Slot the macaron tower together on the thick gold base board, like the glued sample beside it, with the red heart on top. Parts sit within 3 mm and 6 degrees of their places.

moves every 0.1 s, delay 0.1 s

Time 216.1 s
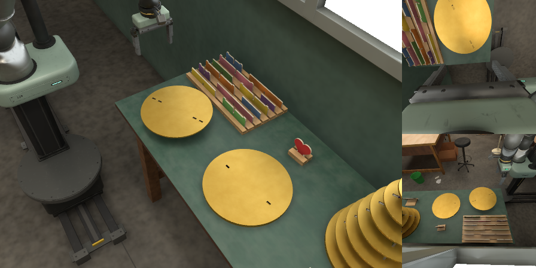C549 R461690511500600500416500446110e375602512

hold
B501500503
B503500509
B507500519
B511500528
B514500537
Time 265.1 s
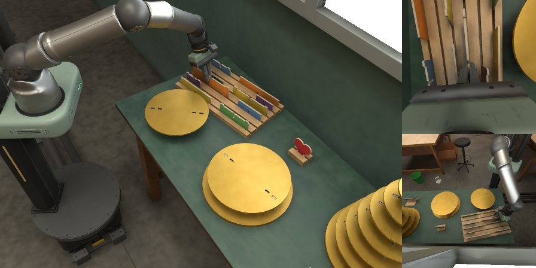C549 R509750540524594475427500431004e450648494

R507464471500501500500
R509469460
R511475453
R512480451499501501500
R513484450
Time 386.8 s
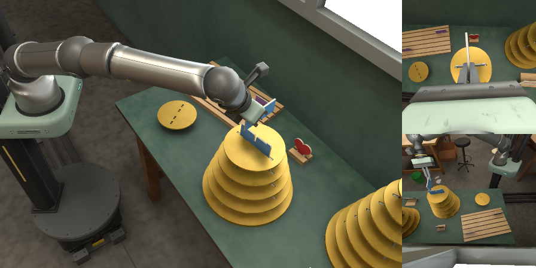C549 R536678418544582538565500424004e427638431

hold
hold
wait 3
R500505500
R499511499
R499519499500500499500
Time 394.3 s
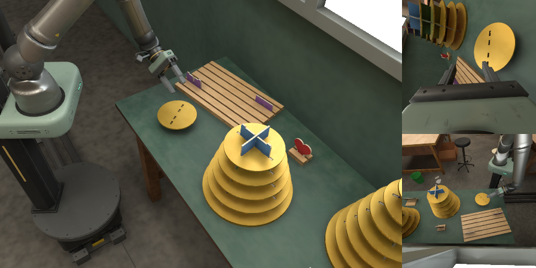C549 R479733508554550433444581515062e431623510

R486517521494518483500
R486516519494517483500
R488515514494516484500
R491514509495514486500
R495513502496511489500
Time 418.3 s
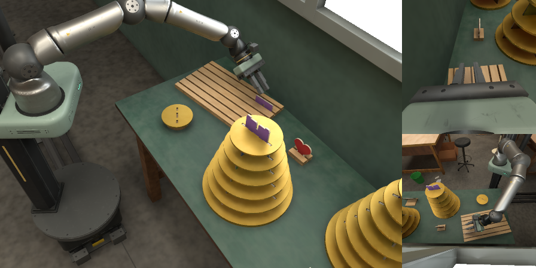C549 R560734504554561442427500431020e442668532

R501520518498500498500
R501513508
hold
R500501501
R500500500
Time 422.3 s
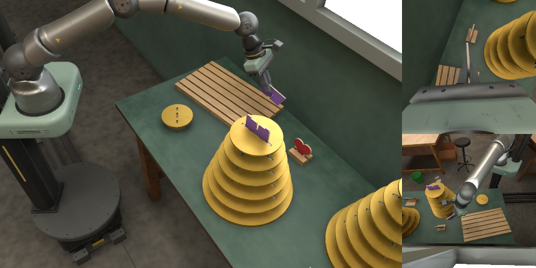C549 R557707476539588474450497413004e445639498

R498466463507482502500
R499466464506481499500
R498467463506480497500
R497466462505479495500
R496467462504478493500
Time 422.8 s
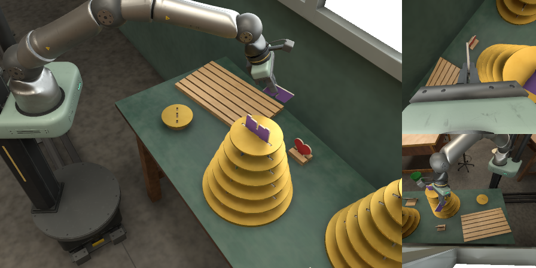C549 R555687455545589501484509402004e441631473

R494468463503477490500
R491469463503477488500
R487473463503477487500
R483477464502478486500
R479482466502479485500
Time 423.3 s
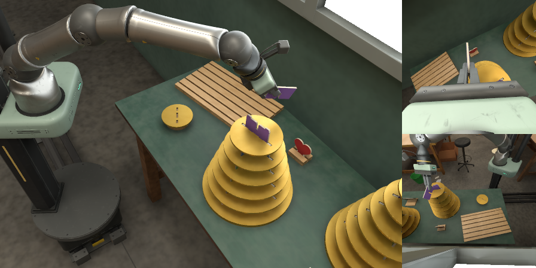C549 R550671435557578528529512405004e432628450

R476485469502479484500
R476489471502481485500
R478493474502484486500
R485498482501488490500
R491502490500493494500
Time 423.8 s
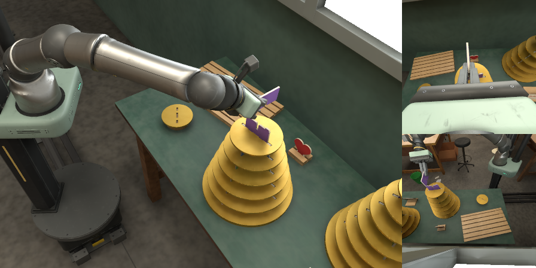C549 R537664419562560550562502421004e420630430

R496503497500497498500
R498501499
R500500499500500500500
R501500500
hold
hold
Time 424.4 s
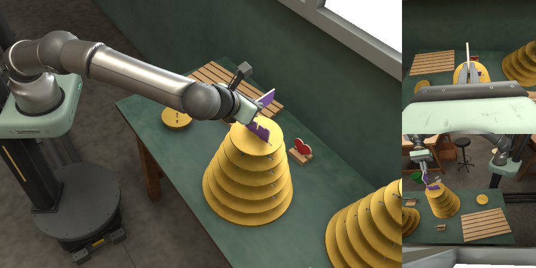C549 R536665417562557553565500424004e419632427

hold
R500505500
R500511500
R499520500
R499526500
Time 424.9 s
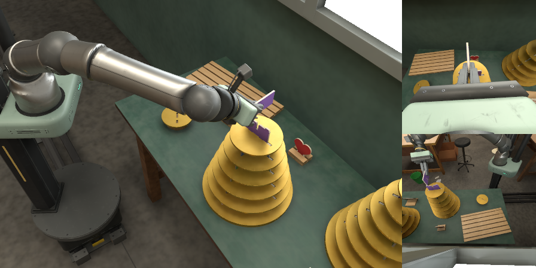C549 R536667417562557553565500424004e419632426

R499524500
R500519500
R500516500
R500515500
R500514500
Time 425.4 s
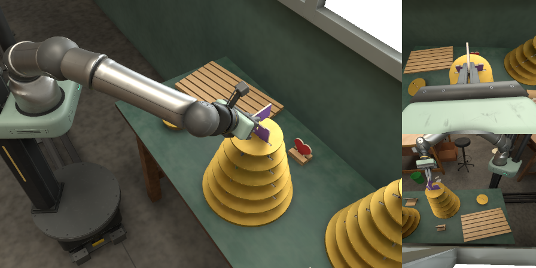C549 R536679417562557553565500424004e418634424

R500514499
R500515499
R499517499
R500514500499500501500
R500511500
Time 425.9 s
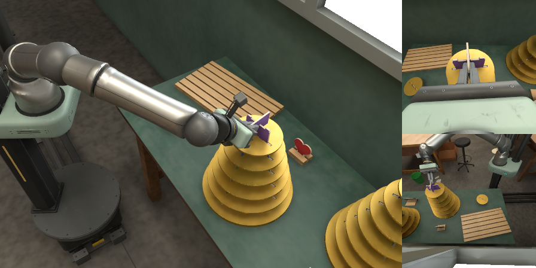C549 R535687417562557554565500424004e418637422

R500510500
R500509500
R500507500
R500507500
hold
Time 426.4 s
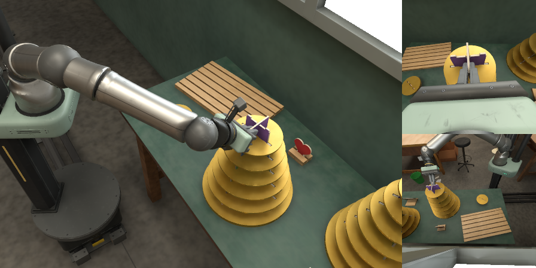C549 R535690417562557553565499424004e418638422

hold
hold
R501501500500500500500
hold
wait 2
R500500500
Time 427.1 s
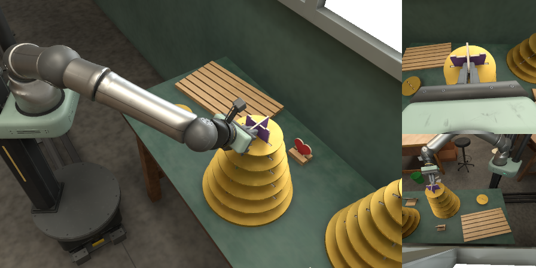C549 R535690417563557553565499424004e418638421

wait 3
R500500500500500500540
R500500500500500500540
R500500500500500500540
R500500500500500500521
hold
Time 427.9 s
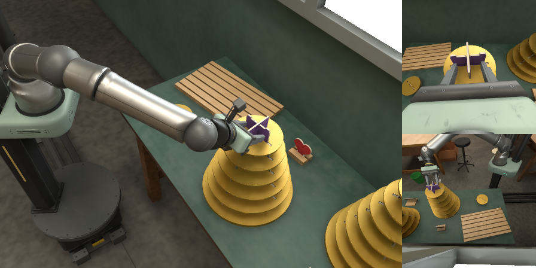C549 R535690417563557553565499424064e418638421

hold
hold
R500497500500500501500
R500491501
R500480501
R499474502498501500500
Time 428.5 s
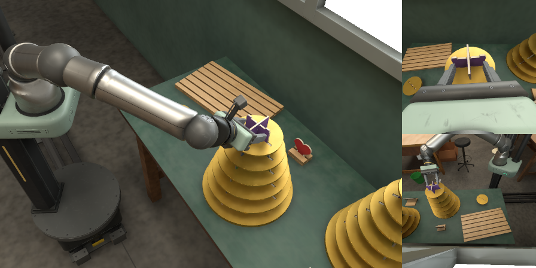C549 R535687417562557553565500424065e418637422

R494478510495503500500
R487488521492505500500
R480498531488507500500
R476507537484509501500
R475514539483510501500
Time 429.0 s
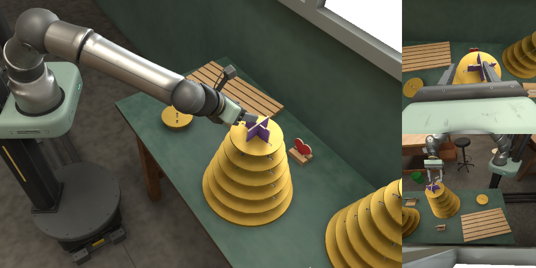C549 R529680428566565538558488419065e409620431

R474520538484510501500
R474524537484509501500
R476524535485509501500
R481520528488507501500
R485516522490506501500
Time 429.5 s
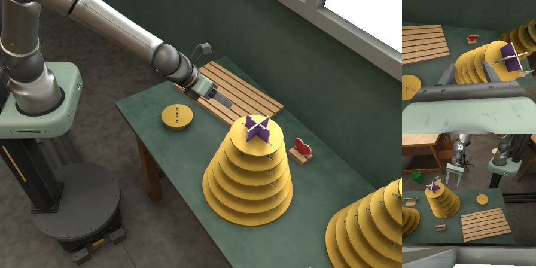C549 R515692449569572503543462418065e400600457

R486515520491505501500
R487514521492504500500
R488514517493505500500
R488514516493505501500
R489512518492504501500
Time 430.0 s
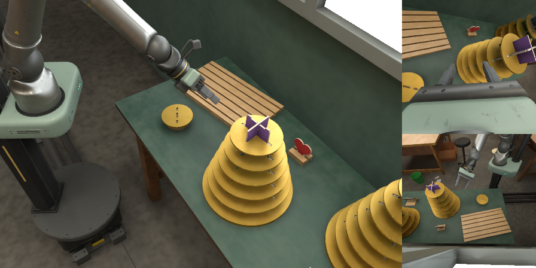C549 R509700459568572487536452420065e402597474

R488513518492504500500e504502540
R487516521491505500500e504505538
R485518522490506500500e504507539
R482520526489507501500e504510542
R479524530487508501500e506513544
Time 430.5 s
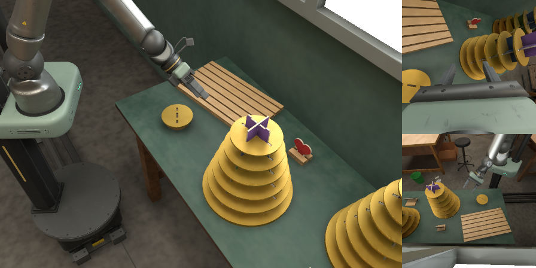C549 R501708470566568469529439426065e404599496

R477527535486508500500e509517545
R476528535485509500500e510522547
R476527535485509500500
R476527536486509501500
R475527534486509501500
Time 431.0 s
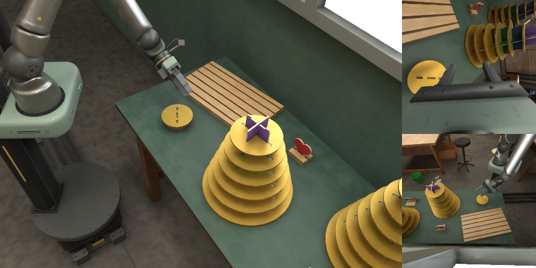C549 R488722489558556441519421442065e409609522

R475528534485509500500
R476529534485509500500
R476529533485509500500
R477529529485509501500
R480530524486509501500
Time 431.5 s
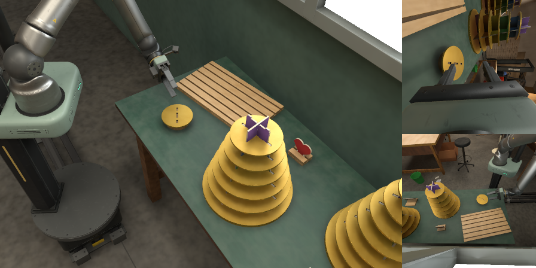C549 R475738508546536419511407465065e413631545

R487526514488507500500
R495517502493504500500
R500508494498502500500
hold
R501501499500500500500
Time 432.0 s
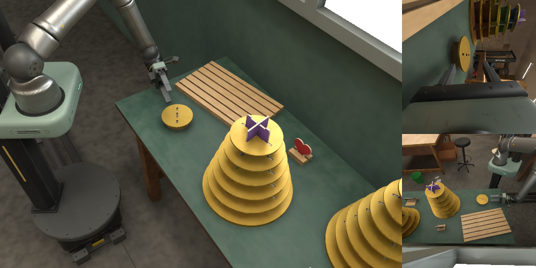C549 R470748512537524410509403478065e416650554

hold
hold
hold
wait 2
R502501497e499502502
R504502492
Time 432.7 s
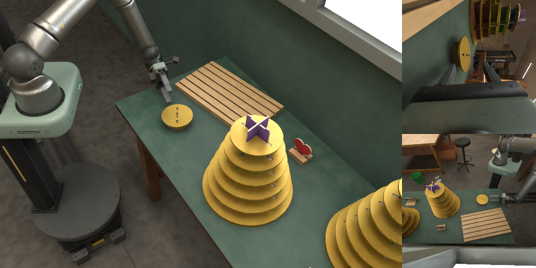C549 R471748511537524410509403478065e417650554

R506503487
R507504484
R506504487
R504503491
R502501495
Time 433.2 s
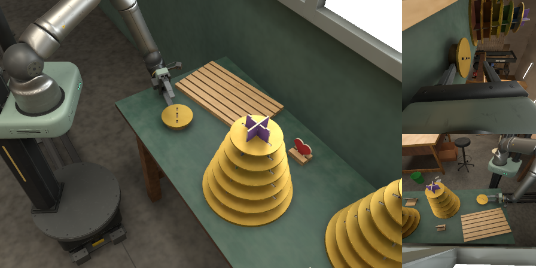C549 R474750505537524410509403478065e419651553

R501500498
hold
hold
R500500500500500500460
R500500500500500500460
R500500500500500500460
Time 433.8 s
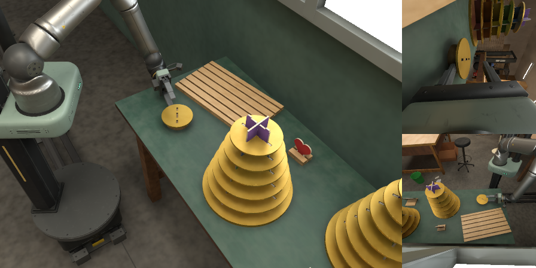C549 R474750504537524410509403478051e420652553

R500500500500500500465
hold
hold
hold
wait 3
R500494500
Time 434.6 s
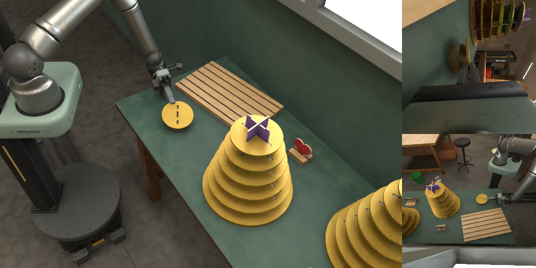C549 R474750504537524410509403478005e420652553

R500485499
R503471496499499500500
R506461492499498499500e489468491
R510454486499496499500e486464488
R513452482498495499500
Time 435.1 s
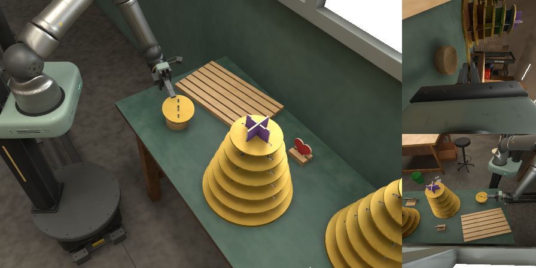C549 R476738502539523411509403478005e417641550

R516453477498494498500
R518455475498494498500
R519457473498493498500
R520458471497492498500
R521459469497492498500
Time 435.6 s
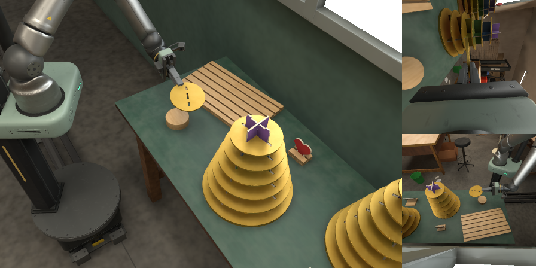C549 R484713489550520416509402482005e411622538

R522461469498492497500
R523463467498492497500
R524465466497491498500e495483478
R525467465497491498500
R525469464497491497500
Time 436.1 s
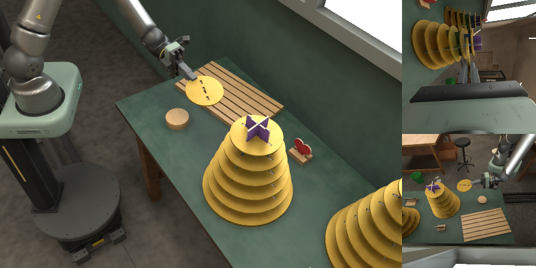C549 R497691471563514424507401488005e407610525

R527473462497490497500
R528477461497489497500
R529482459498489497500
R530487458498489497500
R531492457497489497500
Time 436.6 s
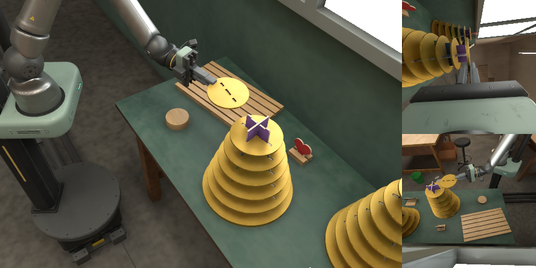C549 R513677447578506438504400495005e414607509

R531496458497489497500
R528503463497490498500
R523510469498492498500
R514514482499495498500
R506514493500497499500
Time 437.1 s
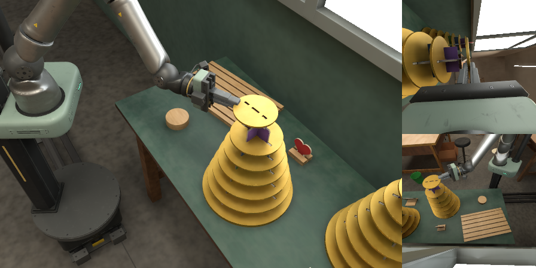C549 R526677427587500452500400500005e425613497

R501508499
hold
hold
hold
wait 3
R500502500
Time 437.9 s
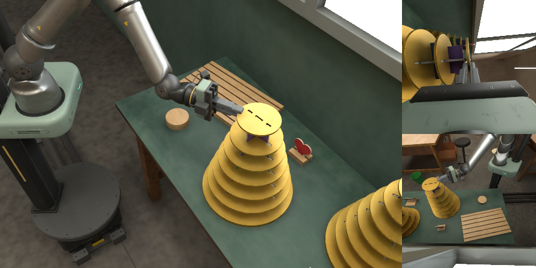C549 R528681425589500454500400500005e429616495

R500504499500501499500
R501505499
R501505500
R500504500
R499504500
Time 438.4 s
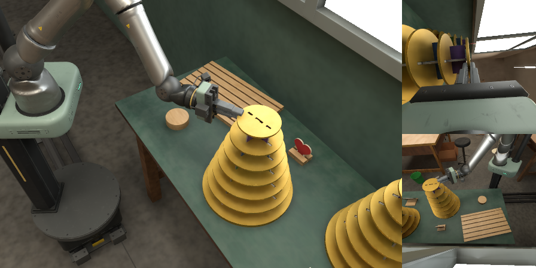C549 R528683425588499453499400500005e430618495

R499503500501500501500
R500503500501500502500
R500503500501500502500
R500503500501500502500
R500502500501500502500
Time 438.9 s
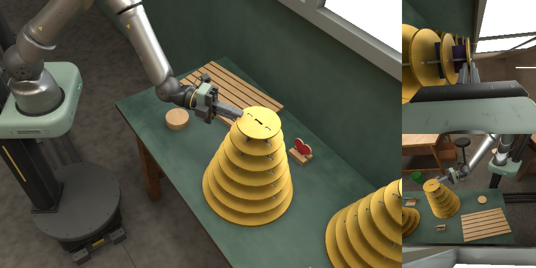C549 R528684425588501453500400499005e431618495

R500502500501500502500
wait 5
R500500500500500500500
hold
hold
hold
R500500500500500500522
hold
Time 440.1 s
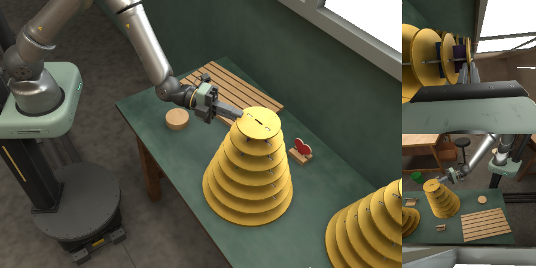C549 R528684425588502453501400499005e430618495

hold
hold
R498500501500500501500
R493501504501500502500
R489502507
R487503511500498502500
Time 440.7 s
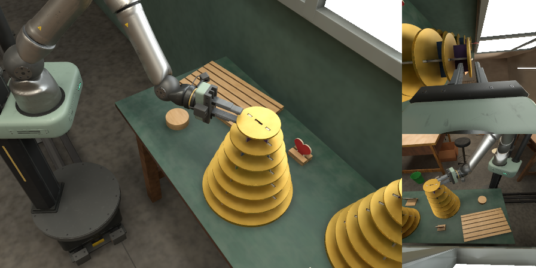C549 R526685426588503453503400498027e429617495

R490504516500495505500
R499507520501492510500
R510511523501489514500
R518514525500486517500
R522517525499485520500
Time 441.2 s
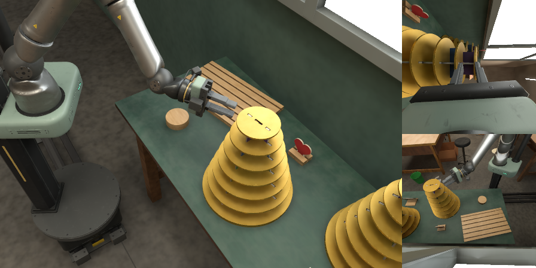C549 R526689437592520466521402498027e423611494

R523519524496485521500
R524522521491486520500
R524524517488487518500
R524524514485489517500
R524525510483490516500
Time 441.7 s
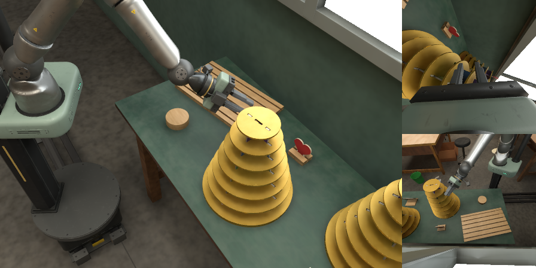C549 R539701448585550484553418521027e428615488

R526526511481490514500
R526525508479491511500
R526525509478492510500
R527526507477494508500
R528526505476494504500
